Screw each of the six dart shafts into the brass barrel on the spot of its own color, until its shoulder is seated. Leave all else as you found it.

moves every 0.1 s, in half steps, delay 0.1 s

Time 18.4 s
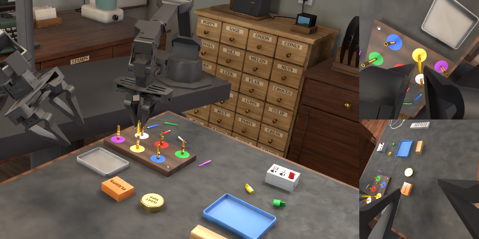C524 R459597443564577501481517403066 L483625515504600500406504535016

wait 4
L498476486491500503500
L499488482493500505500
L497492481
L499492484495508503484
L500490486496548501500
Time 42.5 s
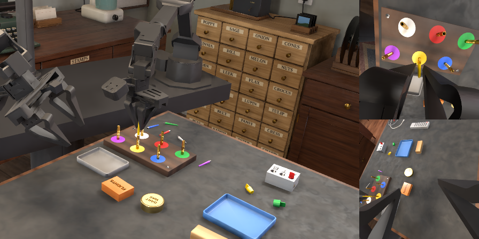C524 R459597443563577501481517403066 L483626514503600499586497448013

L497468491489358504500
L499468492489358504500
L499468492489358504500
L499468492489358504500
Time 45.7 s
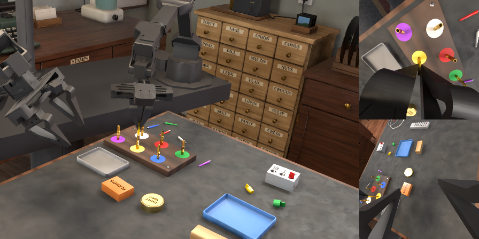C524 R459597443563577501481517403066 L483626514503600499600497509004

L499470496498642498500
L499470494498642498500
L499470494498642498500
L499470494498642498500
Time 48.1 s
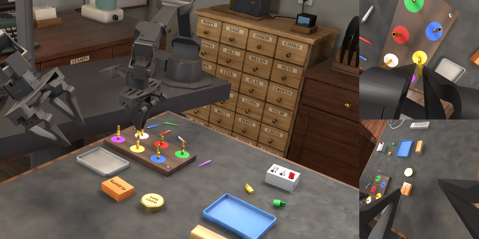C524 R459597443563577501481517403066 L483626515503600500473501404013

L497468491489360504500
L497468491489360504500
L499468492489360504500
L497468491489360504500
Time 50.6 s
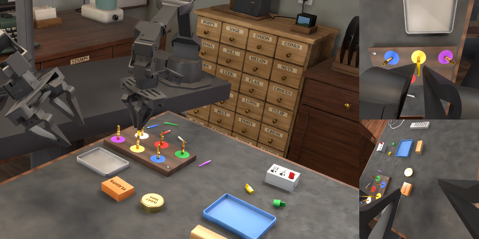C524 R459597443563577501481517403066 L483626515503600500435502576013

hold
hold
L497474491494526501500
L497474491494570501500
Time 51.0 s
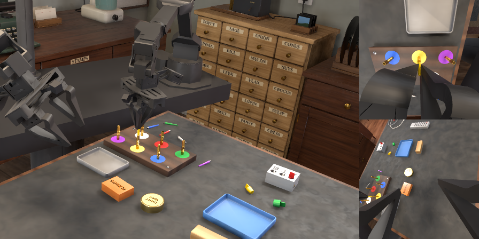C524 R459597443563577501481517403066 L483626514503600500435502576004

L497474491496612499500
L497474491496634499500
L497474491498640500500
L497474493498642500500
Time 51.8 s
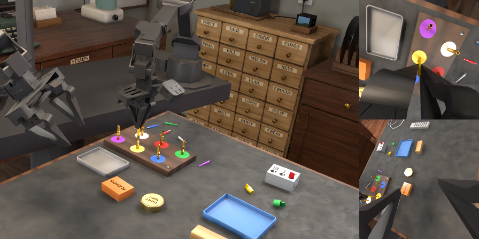C524 R459597443563577501481517403066 L483626514503600499562499578004

L499472494498640498500
L499472494498640498500
L499472494498640498500
L501472494498640498500
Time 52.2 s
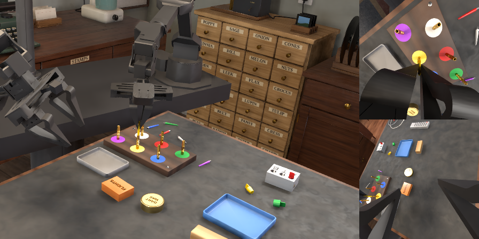C524 R459597443563577501481517403066 L483626514503600499600497505004

L501472494498640498500
L501472496498640498500
L501472496498640498500
L501472494498640498500
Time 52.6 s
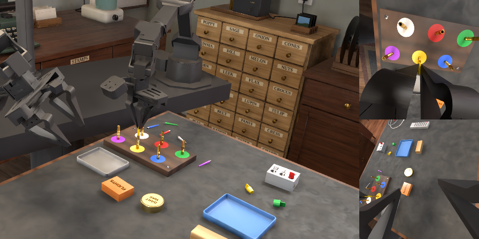C524 R459597443563577501481517403066 L483626514503600499570497429004

L501472494498640498500
L501470494498640498500
L501470494498640498500
L501470494498640498500
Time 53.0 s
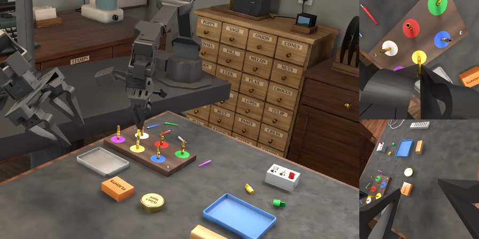C524 R459597443563577501481517403066 L483626514503600499493499400004

L501472494498640498500
L499472492498642498500
L499472492498642500500
L499472492498642500500
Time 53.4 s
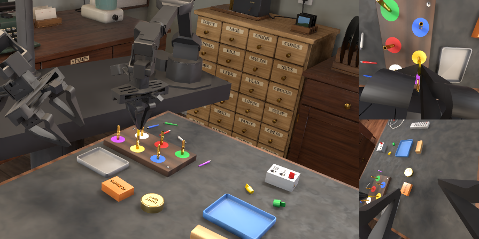C524 R459597443563577501481517403066 L483626514503600499421502439004

L499472492496614499500
L497472491494570501500
L497472491494528501512
hold
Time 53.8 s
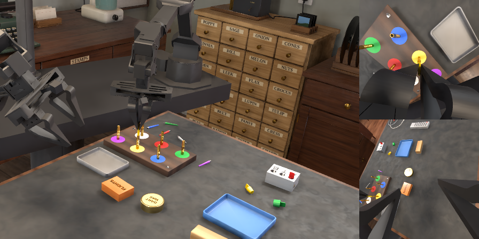C524 R459597443563577501481517403066 L483626514503600500400503504004

hold
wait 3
L499446494491502503503
L499422494489502502500
L501410494483500503500
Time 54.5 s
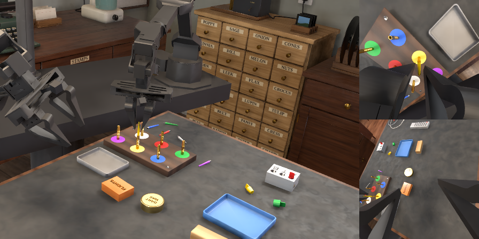C524 R459597443563577501481517403066 L483626514503600500400503507017

L501404494477496506500
L503416505477472515500
L503434517484444524500
L508446528493412533500
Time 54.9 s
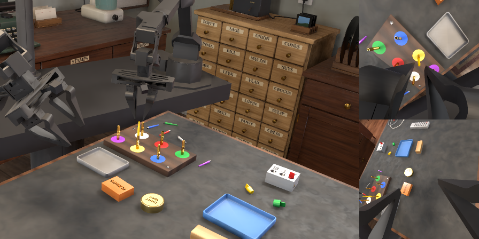C524 R459597443563577501481517403066 L483618515501600494400501504019

L510456536500392538500
L512466540507382542500
L512474540511378542500
L509480542518376541500
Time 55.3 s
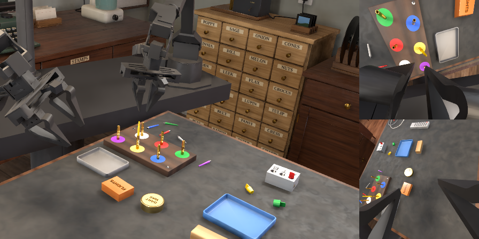C524 R459597443563577501481517403066 L484616521487599493415485449019

L509484542522376540500
L507488544526376541500
L505490541528376539500
L508494540532376538500
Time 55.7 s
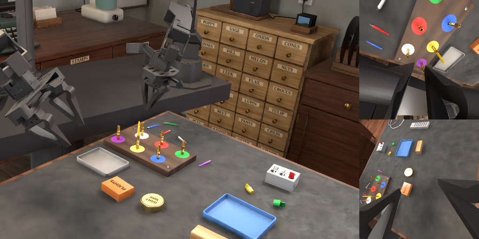C524 R459597443563577501481517403066 L486618529471595493474485404019

L508496540536378538500
L508498540538380539500
L508500538541380537500
L510500536543378535500
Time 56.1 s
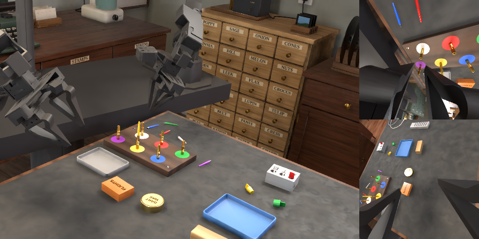C524 R459597443563577501481517403066 L488622536458590490545511411019

L512502536545380536500
L514502537547380536500
L516504537549382536500
L517506535550382539500
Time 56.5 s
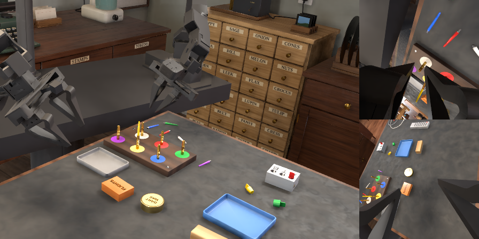C524 R459597443563577501481517403066 L489625543450585484584543468019

L515508535550382539500
L515510535552382539500
L515510535555382537500
L514510537555384537500
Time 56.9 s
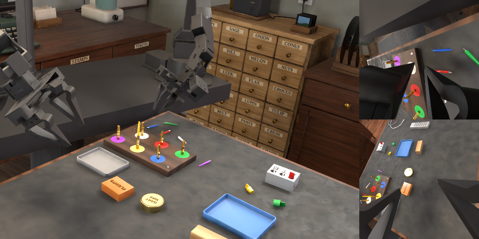C524 R459597443563577501481517403066 L492630550446581476569558542019

L516510539554384539500
L516512539552384539500
L518512537554384539500
L518512537554384541500
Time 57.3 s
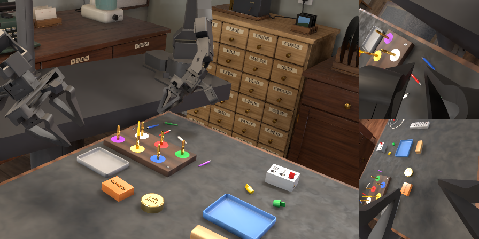C524 R459597443563577501481517403066 L494634557447579469511543590019

L518512537550388541500
L515510531541402533500
L513506522532422526500
L508500511518452515500
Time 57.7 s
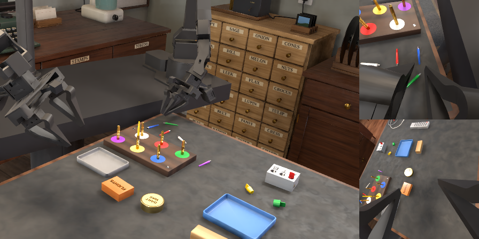C524 R459597443563577501481517403066 L496638564452579462446508584019

L505496505
L502492498500492502500
hold
hold
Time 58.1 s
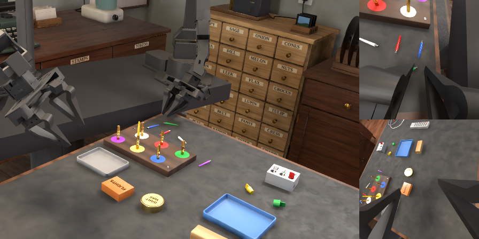C524 R459597443563577501481517403066 L497639566455580460431497572019

hold
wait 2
L487498482494500501500
L473504467
L463514455494500501500
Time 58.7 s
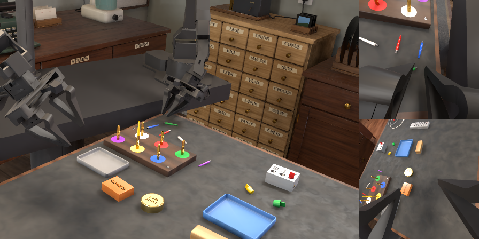C524 R459597443563577501481517403066 L497639566455580460430496571019

L461518451494500501500
L471518455
L480516462
L490512474
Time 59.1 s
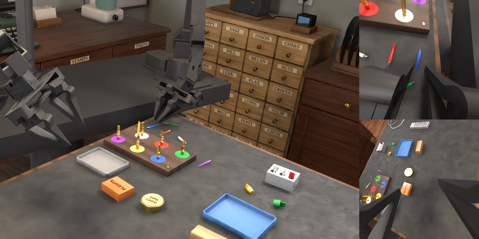C524 R459597443563577501481517403066 L491642561454578459431497572019

L498510486498498500500
L499504492
hold
L501500494498500500497
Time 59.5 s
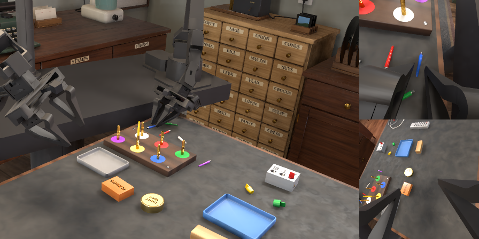C524 R459597443563577501481517403066 L490645559454578458430497572019

hold
hold
hold
L501500494500498500483
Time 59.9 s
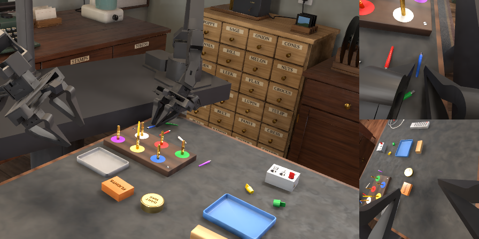C524 R459597443563577501481517403066 L489645559454578458431498572017

hold
hold
hold
hold
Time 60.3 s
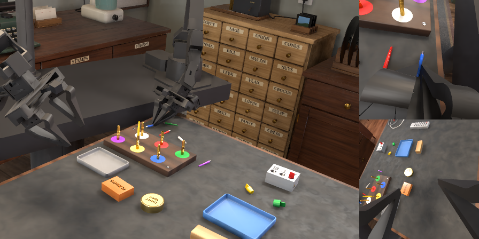C524 R459597443563577501481517403066 L489645559453578458431497572004

hold
L502476490496500499500
L499452484490504498500
L501432470474520488500
L506422448452540472500
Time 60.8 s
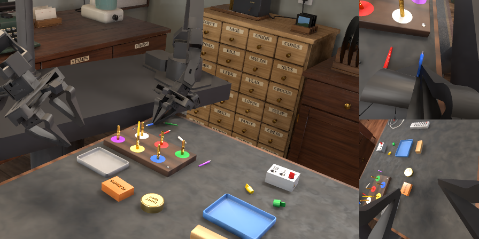C524 R459597443563577501481517403066 L489643559453578458431497572004

L513416431432562455500
L517414418421576440500
L521412410416582432500
L521414406415584425500
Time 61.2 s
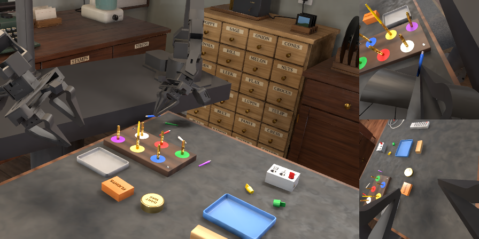C524 R459597443563577501481517403066 L490632550455573449466539586004

L520422404419584422500
L518430404422582418500
L518440404427582415500
L519450406429580413500
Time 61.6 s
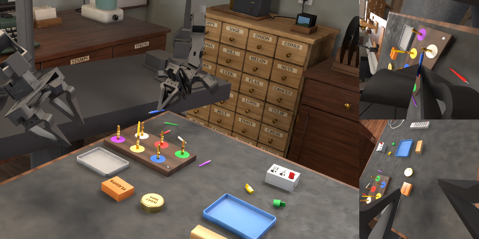C524 R459597443563577501481517403066 L493622536459567439533574559004

L519456408432580410500
L521462408432580408500
L523470407435578404500
L521476408438574405500
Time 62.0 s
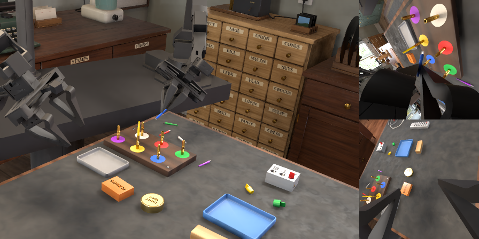C524 R459597443563577501481517403066 L496618523461563433584554502004

L519480418448562419500
L515482432460548437500
L512484453474530461500
hold
